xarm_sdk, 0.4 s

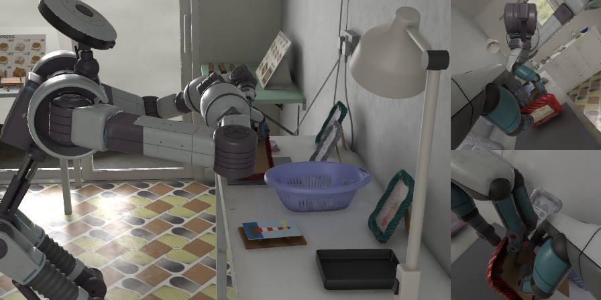R 673 -16 114, 9 11 -99, 98 -18 7, 15, tips 24 32 134, 26 82 136, 8 54 88. L 680 48 147, -3 -54 -84, 22 82 -53, 17, tips 21 -39 153, 30 -78 155, 6 -75 153. Base. Camera 27 -1961 827, 26 90 -34, 96 -27 0
right.set_servo_cartesian([673.2, -16.1, 114.4, 176.2, -7.0, 79.9])
right.set_gripper_position(109)
right.move_thumb(23.7, 32.5, 133.7)
right.move_index(26.0, 81.8, 135.7)
right.move_middle(8.5, 54.4, 88.3)
left.set_servo_cartesian([679.7, 47.6, 147.1, -147.6, 5.2, 168.3])
left.set_gripper_position(119)
left.move_thumb(21.1, -39.5, 152.6)
left.move_index(30.0, -78.5, 154.8)
left.move_middle(6.4, -74.6, 152.8)
base.move(0.0, 0.0, 0.0)

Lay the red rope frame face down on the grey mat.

right.set_servo_cartesian([673.1, -15.8, 114.7, 176.2, -7.1, 79.9])
right.set_gripper_position(3)
right.move_thumb(24.7, 36.1, 132.5)
right.move_index(26.7, 77.8, 134.3)
right.move_middle(8.5, 54.4, 88.2)
left.set_servo_cartesian([679.4, 46.7, 146.5, -147.8, 5.1, 168.3])
left.set_gripper_position(319)
left.move_thumb(21.0, -25.9, 152.6)
left.move_index(30.0, -89.5, 153.8)
left.move_middle(6.3, -90.8, 154.0)
base.move(0.0, 0.1, 0.0)
